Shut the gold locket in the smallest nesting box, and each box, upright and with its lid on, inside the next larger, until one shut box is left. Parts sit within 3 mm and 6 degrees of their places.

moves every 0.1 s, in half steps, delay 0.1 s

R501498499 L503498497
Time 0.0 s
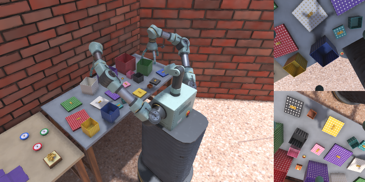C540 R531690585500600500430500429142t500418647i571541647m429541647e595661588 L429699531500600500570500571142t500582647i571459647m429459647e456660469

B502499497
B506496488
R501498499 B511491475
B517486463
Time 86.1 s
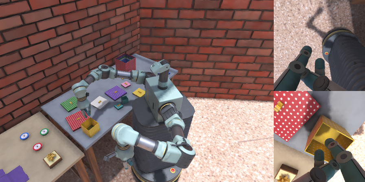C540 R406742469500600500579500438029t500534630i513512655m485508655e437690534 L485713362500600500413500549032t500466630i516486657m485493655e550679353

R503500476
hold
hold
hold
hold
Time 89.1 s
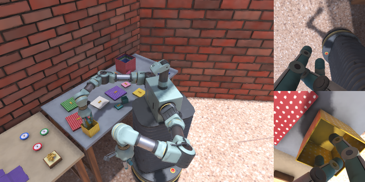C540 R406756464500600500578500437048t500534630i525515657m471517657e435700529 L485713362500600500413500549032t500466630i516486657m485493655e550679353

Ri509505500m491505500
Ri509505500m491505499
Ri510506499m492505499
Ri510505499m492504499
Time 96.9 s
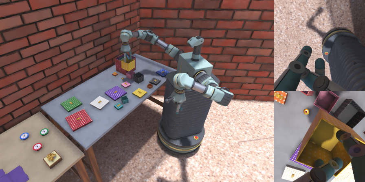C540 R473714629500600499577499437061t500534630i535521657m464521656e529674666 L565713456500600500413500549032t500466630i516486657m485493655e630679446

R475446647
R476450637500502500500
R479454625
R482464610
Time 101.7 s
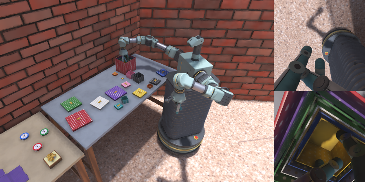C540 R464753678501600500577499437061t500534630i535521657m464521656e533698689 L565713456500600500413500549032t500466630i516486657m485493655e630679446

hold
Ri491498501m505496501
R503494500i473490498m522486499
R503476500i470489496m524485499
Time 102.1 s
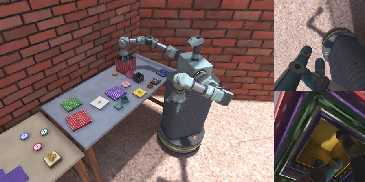C540 R464754678501600499577499437060t500534630i533520657m464520657e533698689 L565713456500600500413500549032t500466630i516486657m485493655e630679446

R503452500i483494498m514492499
R503416500i496498499m507496499
R503388500i503500501
R504364498i502500500
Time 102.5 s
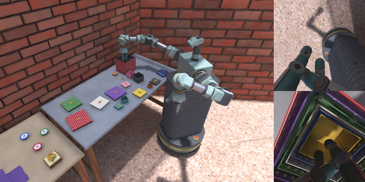C540 R464745678501600499577499437030t500534630i511512655m484508656e533695688 L565713456500600500413500549032t500466630i516486657m485493655e630679446

R510356493
R529374466500502500500
R547406438500504500500m500501500
R565464416500506500500
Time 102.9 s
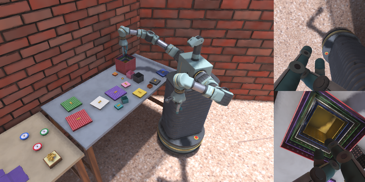C540 R466723675501600499577499436029t500534630i512512655m485507656e533682681 L565713456500600500413500549032t500466630i516486657m485493655e630679446

R572514408500506500500
R576550401500508500500
R577564397500508500500
R580570394500508500500
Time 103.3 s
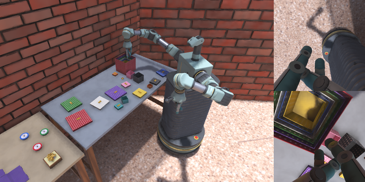C540 R478725659501600500574500433030t500534630i513512655m485508656e539682689 L565713456500600500413500549032t500466630i516486657m485493655e630679446

R581572393499508501500
R579568395499508501500
R575564403497508500500
R565556416499508499500
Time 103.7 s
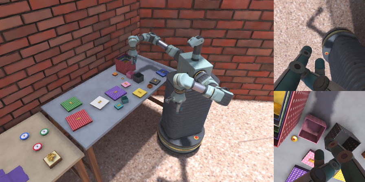C540 R491737641499600501571501430030t500534630i513512655m485508656e538690692 L565713456500600500413500549032t500466630i516486657m485493655e630679446

R554548430499506499500
R541534448
R530524465
R518512481500502500500
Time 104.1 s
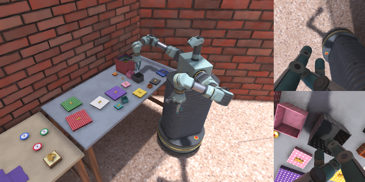C540 R499745629500600500569500428030t500534630i513512655m485508656e535695690 L565713455500600500413500549032t500466630i516486657m485493655e630679446

hold
hold
hold
hold
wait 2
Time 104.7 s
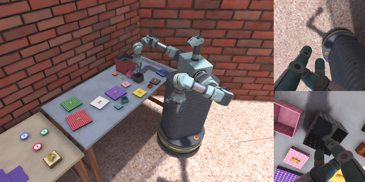C540 R501746628500600500568500427030t500534630i513512655m485508656e534696689 L565713456500600500413500549032t500466630i516486657m485493655e630679446

R500498500
hold
hold
R501498501
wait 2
R501518501
R501540501
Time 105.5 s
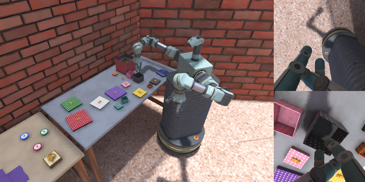C540 R501746627500600500568500427030t500534630i513512655m485508656e534696689 L565713456500600500413500549032t500466630i516486657m485493655e630679446

R501558501
R501562501497500500500
R501550501
R501536501
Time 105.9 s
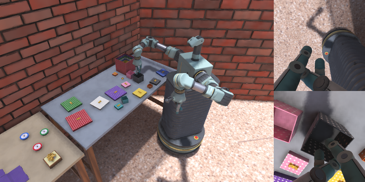C540 R501755627500600500568500427030t500534630i513512655m485508656e533700689 L565713455500600500413500549032t500466630i516486657m485493655e630679446

R501518501
hold
hold
hold
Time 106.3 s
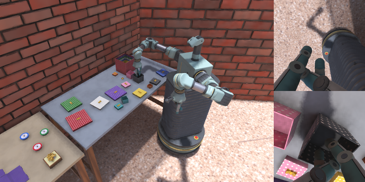C540 R500760627500600499568499427030t500534630i513512655m485508656e533703690 L565713456500600500413500549032t500466630i516486657m485493655e630679446

Ri507499500m495503501
hold
Ri507500500m495503501
Ri511505502m495503500
Ri512507502m495503500
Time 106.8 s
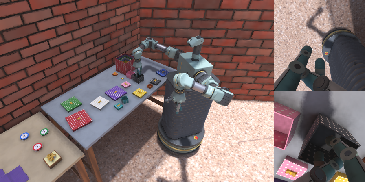C540 R500760627500600499568499427036t500534630i519511655m481511657e533703690 L565713456500600500413500549032t500466630i516486657m485493655e630679446

Ri512507501m495503500
Ri509505500m494504500
Ri509505500m493504500
Ri511506500m492505500
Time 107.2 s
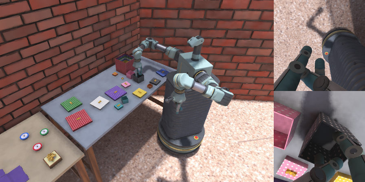C540 R500760627500600499568499427050t500534630i531518657m475514657e533703690 L565713456500600500413500549032t500466630i516486657m485493655e630679446

Ri513506500m490505501
Ri514505500m486504501
Ri516502499m483502501
Ri516499499m481498501
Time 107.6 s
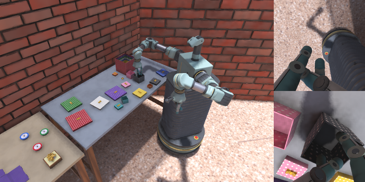C540 R500760627500600499568499427053t500534630i533522657m476518656e533703690 L565713456500600500413500549032t500466630i516486657m485493655e630679446

Ri516497499
R501492501i518498499m483498500
R501478501
R501454501
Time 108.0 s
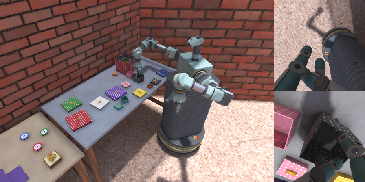C540 R500760627500600499568499427051t500534630i532518657m475516657e533703690 L565713456500600500413500549032t500466630i516486657m485493655e630679446

R501424501
R501394501
R503370500
R499356507
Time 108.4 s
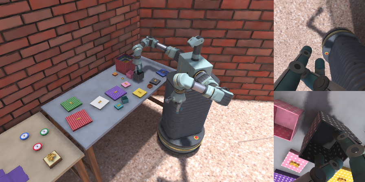C540 R500749628500600499568499427050t500534630i532517656m476514656e534698690 L565713456500600500413500549032t500466630i516486657m485493655e630679446

R491352519
R473362541500498500500
R455380565500494500500
R436404588501492501500
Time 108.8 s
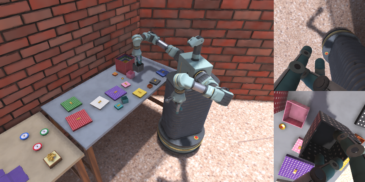C540 R498725630500600499569499427050t500534630i532517656m476514656e536684687 L565713455500600500413500549032t500466630i516486657m485493655e630679446

R426428606501490501500
R418444615501490501500
R415454620501490501500
R418460615501490501500
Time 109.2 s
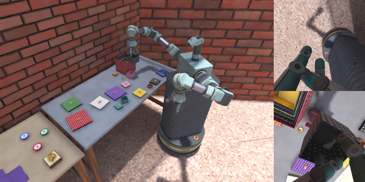C540 R486711646500600499572499431050t500534630i532517656m476514656e540675686 L565713456500600500413500549032t500466630i516486657m485493655e630679446

R427466601501492501500
R435472590501492501500
R439498586501492501500
R439534586501492501500
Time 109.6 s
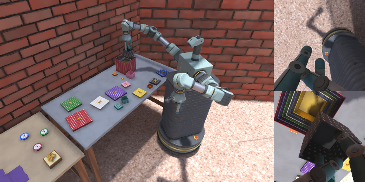C540 R473705664501600499575499434050t500534630i532517656m475514656e538670678 L565713456500600500413500549032t500466630i516486657m485493655e630679446

R450576571501494501500
R468606546
R487612523501498501500
R499602510
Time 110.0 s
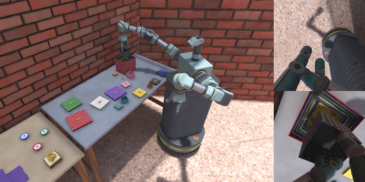C540 R464715676501600499578499437050t500534630i532517656m475514656e531677672 L565714455500600500413500549032t500466630i516486657m485493655e630679446

R504578501
R504554498
R503530497
R503514497
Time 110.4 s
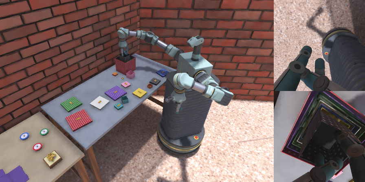C540 R463730678500600500578500437050t500534630i532517656m475514656e532685681 L565713456500600500413500549032t500466630i516486657m485493655e630679446

hold
hold
hold
hold
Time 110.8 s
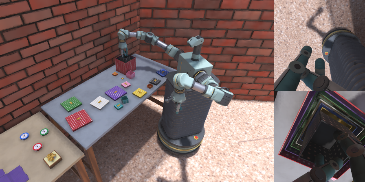C540 R463732677500600500578500437050t500534630i532517656m475514656e533686682 L565713456500600500413500549032t500466630i516486657m485493655e630679446

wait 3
R506498500
R507500498499500499500
R510504498496502496500
R508508497
R507510498497502497500
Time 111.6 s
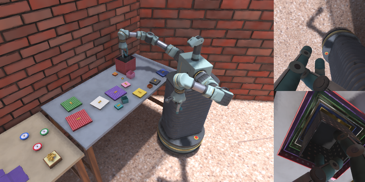C540 R464733677501600499578498437050t500534630i532517656m475514656e533686683 L565713456500600500413500549032t500466630i516486657m485493655e630679446

R504512498
R504512498
R503512500
R503510500
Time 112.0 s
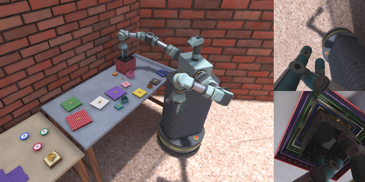C540 R464735677502600497577497437050t500534630i532517656m475514656e533688683 L565713456500600500413500549032t500466630i516486657m485493655e630679446

R503510500
R504508498
hold
hold
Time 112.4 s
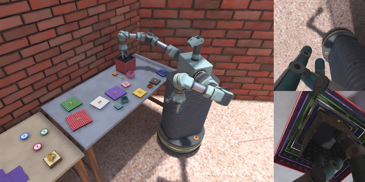C540 R464737677502600497577497437050t500534630i532517656m475514656e533689684 L565713456500600500413500549032t500466630i516486657m485493655e630679446

hold
R503520500
R503542500
R504566501
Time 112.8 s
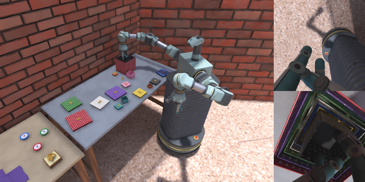C540 R464739677502600497577497437050t500534630i532517656m475514656e533689685 L565713456500600500413500549032t500466630i516486657m485493655e630679446

R504576501
R504570501
R503558500500498500500
R501538499
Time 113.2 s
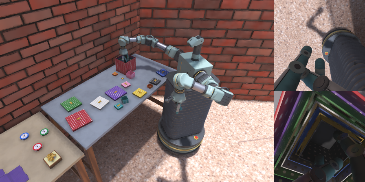C540 R464752677502600497577497437050t500534630i532517656m475514656e533696688 L565713456500600500413500549032t500466630i516486657m485493655e630679446

R503524500
R503512500
hold
hold
